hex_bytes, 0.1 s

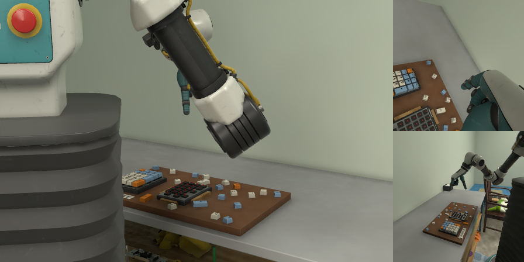R -27 229 1270, -2 100 -1, -4 1 100, 72, tips 15 -12 123, 15 105 124, 6 44 74, -10 40 66, -22 40 60. Base. Camera 485, 0 22 97, 100 1 0

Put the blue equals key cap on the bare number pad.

77B7CC8EC7ED7FF85E410800800800800800800800800800800800800800800800800800800
